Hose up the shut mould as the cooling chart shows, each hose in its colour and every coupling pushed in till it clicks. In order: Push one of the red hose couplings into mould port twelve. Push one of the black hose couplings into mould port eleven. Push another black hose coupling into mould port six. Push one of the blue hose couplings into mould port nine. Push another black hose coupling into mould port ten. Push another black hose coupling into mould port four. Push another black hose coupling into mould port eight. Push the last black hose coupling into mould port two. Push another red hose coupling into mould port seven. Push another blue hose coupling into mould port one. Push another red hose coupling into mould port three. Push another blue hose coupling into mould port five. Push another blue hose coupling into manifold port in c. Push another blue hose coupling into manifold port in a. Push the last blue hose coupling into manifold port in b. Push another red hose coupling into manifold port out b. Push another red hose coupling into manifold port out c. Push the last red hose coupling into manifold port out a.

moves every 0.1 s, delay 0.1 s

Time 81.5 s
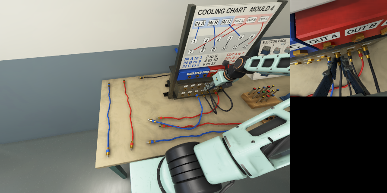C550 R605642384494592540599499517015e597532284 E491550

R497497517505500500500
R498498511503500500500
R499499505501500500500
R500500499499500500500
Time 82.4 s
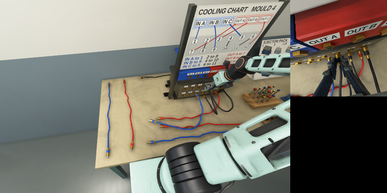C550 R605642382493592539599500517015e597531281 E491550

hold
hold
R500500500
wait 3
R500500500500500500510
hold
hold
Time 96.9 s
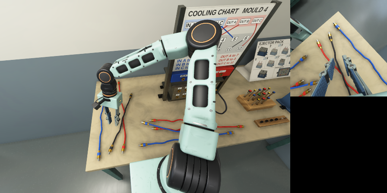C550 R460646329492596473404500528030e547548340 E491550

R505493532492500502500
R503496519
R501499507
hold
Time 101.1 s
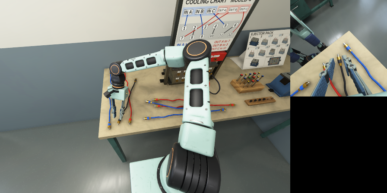C550 R463658342489591460403500526030e549564347 E491550

R501520501
R500511500
R500503500
hold
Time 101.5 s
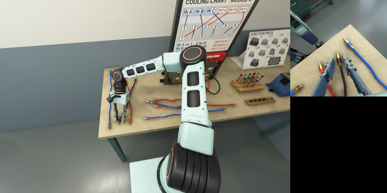C550 R463667342489591460403500526030e549569348 E491550

R500500500500500500470
hold
R500501500
hold
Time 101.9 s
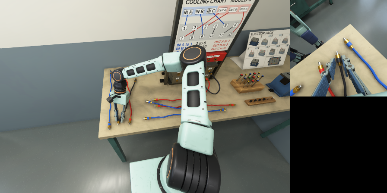C550 R463667342489591460403500526018e549569348 E491550

hold
hold
hold
hold
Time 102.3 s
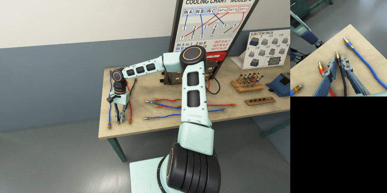C550 R463667342489591460403500526015e549569348 E491550

R500483499
R501468496500501500500
R505470485500506500500
R510481477499511500500
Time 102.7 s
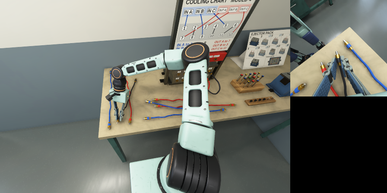C550 R463661341489591461404500527015e550564347 E491550

R521490484499515500500e533484484
R532497496499517500500e541489481
R536500504499518500500e542490478
R535500507500519500500
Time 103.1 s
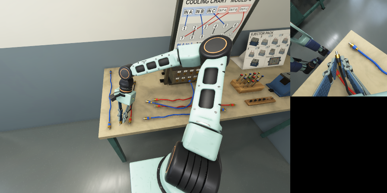C550 R472655335481591464411500546015e563556340 E491550

R533499508500519500500
R533498508500518500500
R533499508499518499500
R533499509499518499500
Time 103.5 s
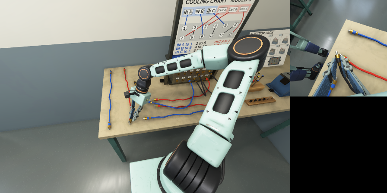C550 R487655338471591471428499570015e579551328 E491550

R533499509500518500500
R533499509500518500500e525492469
R534499509500518499500e523493469
R533498509500518499500e518491470
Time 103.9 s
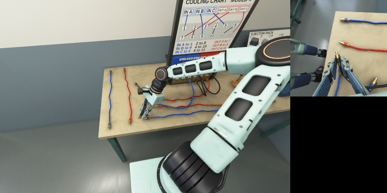C550 R502654342464591480450500587015e590547315 E491550

R533498509500519499500
R533499509500519500500
R533499509500518500500
R533498509500518500500
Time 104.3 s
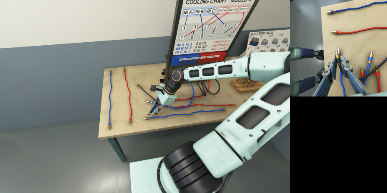C550 R516654346460591491477500597015e598543301 E491550

R533498508500518499500
R534499508500519499500
R534499509500519500500
R533499509500518500500
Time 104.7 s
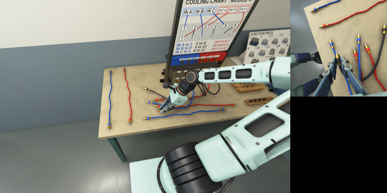C550 R531653350459591502505500600015e601539289 E491550

R533499509500518500500
R533498509500519499500
R534498509500519499500e501495481
R533498509500518500500e501497483
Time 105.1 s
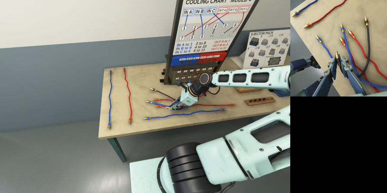C550 R546653354461591513533500594015e601536280 E491550

R534499510500518500500
R533499511500519500500
R533498513500519499500
R532498515500519499500
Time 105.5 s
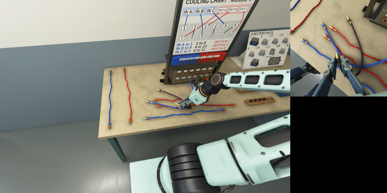C550 R560652358466591524558500582015e601534274 E491550

R529499518500519500500
R526499522500518500500
R522499526500518499500
R517499530501519499500
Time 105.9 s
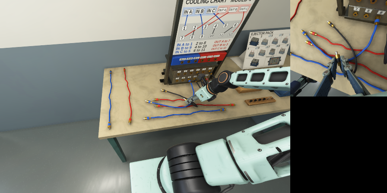C550 R573651366474591532578501562015e599532276 E491550

R511500532501519499500
R507500534500518500500
R504501538500519500500
R502504541500518500500
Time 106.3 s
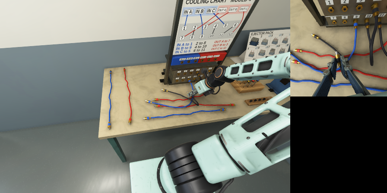C550 R579651380484591538593500538015e592528288 E491550

R500509544501514499500
R499513543500510499500
R498515535
R496514525501502500500
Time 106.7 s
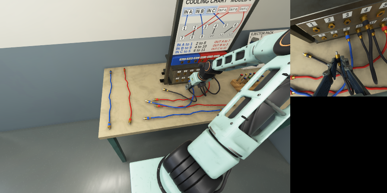C550 R580655398493592540599500517015e583531306 E491550

R498508511
R499503503
hold
hold
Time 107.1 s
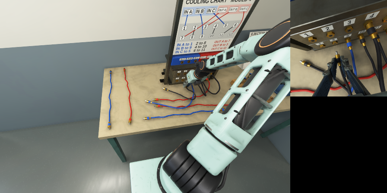C550 R579658405494591541599500515015e582535312 E491550

hold
hold
hold
R500500499
hold
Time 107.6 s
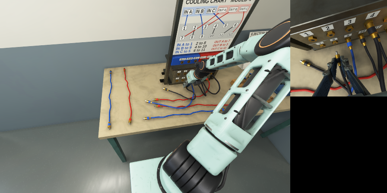C550 R579659405494591541599500515015e582535312 E491550

hold
hold
R500500506
R500500511499501500500
R499500513499502500500
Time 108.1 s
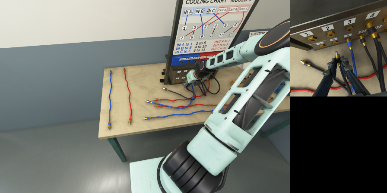C550 R579659406494591541599500515015e582535313 E491550

R499499513
R499499512
R499500511
R499500512501500500500e501506505
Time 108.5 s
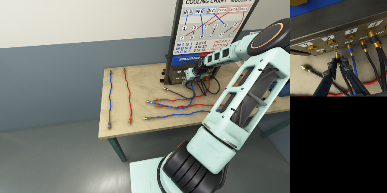C550 R578658411494592540599500514015e581537316 E491550

R498498513502500500500e501505504
R498497515504500500500e499503504
R497497518505500500500e498503505
R497496521505500500500e498504505
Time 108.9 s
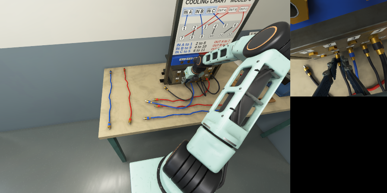C550 R578659415494591540599500514015e581540319 E491550

R496495523506500500500e498504505
R496495523e498503504
R497495524507500500500e498502504
Re498502503
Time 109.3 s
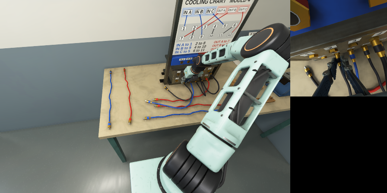C550 R577659417494591540599501514015e581541321 E491550

R497496520
R498497513504501499500
R499498507502501499500
R500500500500501500500
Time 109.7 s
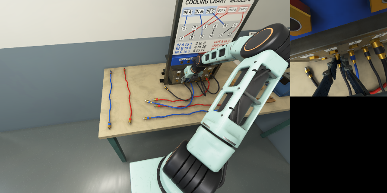C550 R577659418494591541599500514015e580541321 E491550

R501501496499501500500
R501501495498500500500
hold
hold
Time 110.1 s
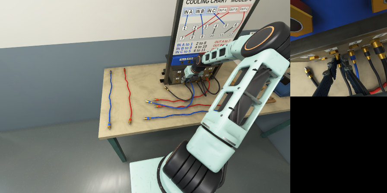C550 R578658416494591540599500513015e580540319 E491550

R500499499500500500500
hold
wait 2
R500500500
hold
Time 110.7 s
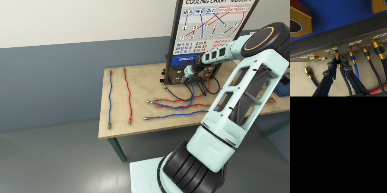C550 R577658417494591540599500514015e580540319 E491550

hold
hold
R500500500500500500510
hold
hold
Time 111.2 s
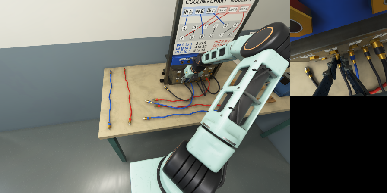C550 R577658417494591540599500514016e580540320 E491550

hold
hold
R500492491499500500500
R500481479
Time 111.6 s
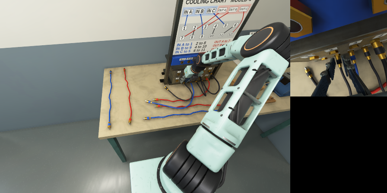C550 R577659417494591540599500514025e580540320 E491550

R489476475499496500500
R472480480500490500505
R459488489500485500500
R454495495500483500500
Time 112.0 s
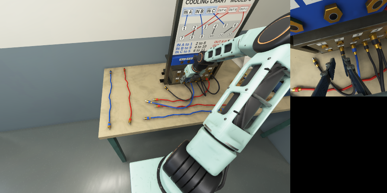C550 R572650408492592539598500520025e579531312 E491550

R453501499500481500500
R453506501500481500500
R463513501500485500500
R477520500500490501500
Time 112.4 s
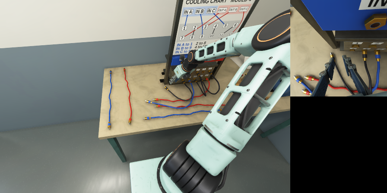C550 R552650407482592536589499546030e578532313 E491550

R490518500500494501500
R497509500
R499501500500500500500
hold
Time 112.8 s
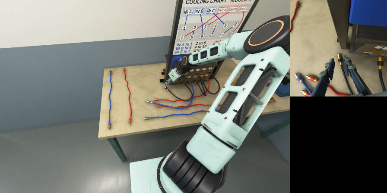C550 R545656407478591534584500555030e578536317 E491550

hold
R501509500
R501522500
R501528500
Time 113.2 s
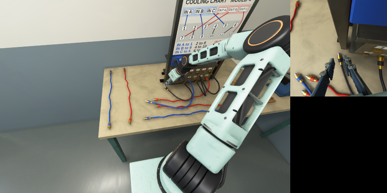C550 R545657407478592534584500555030e578537318 E491550

R500523500
R500514500
hold
hold
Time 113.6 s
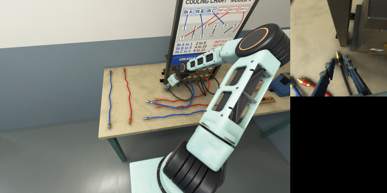C550 R545667407478592534584500555030e579542322 E491550

R500500500500500500470
hold
hold
hold
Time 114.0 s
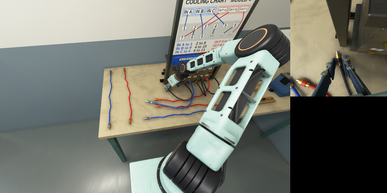C550 R546667407478592534584500555018e579542323 E491550

hold
hold
hold
hold
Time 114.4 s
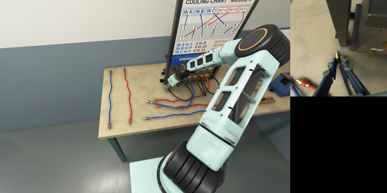C550 R546667407478592534584500555015e579542323 E491550

R501485499
R502470497500501500500e502484484
R508462488500504500500e501475476
R515464480500508500500e499469469
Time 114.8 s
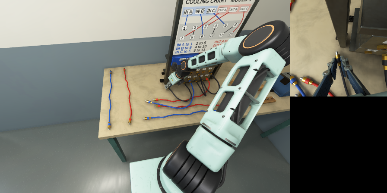C550 R546661406478591534584500554015e579538319 E491550

R524471472500511500500
R531480469499512501500
R537481478500512501500
R542480492500512500500
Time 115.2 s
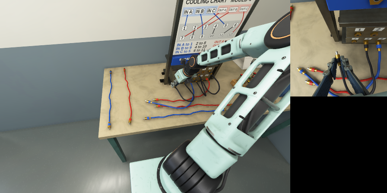C550 R556648395484591537591500540015e578526305 E491550

R543480506499512500500
R540482517500512500500
R531492527500511500500
R520503532500508500500
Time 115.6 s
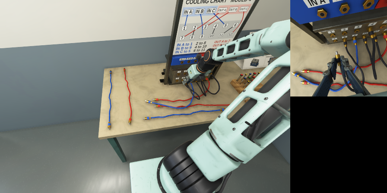C550 R574639396490591540597501523015e580523298 E491550

R509510529500504499500
R501511521
R498506510
hold
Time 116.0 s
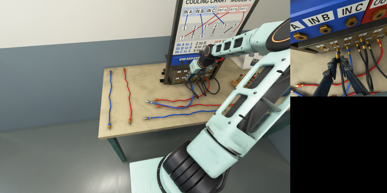C550 R579642408493592539599501516015e580529307 E491550

hold
R500500500
R500500501
R500500504500501500500
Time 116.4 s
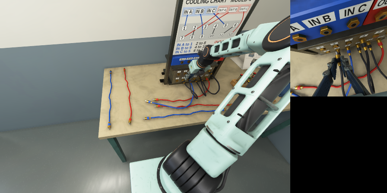C550 R578643409494591540599500516015e580529308 E491550

R500499507500502500500
R499500509
R498500510
R498500511501500500500
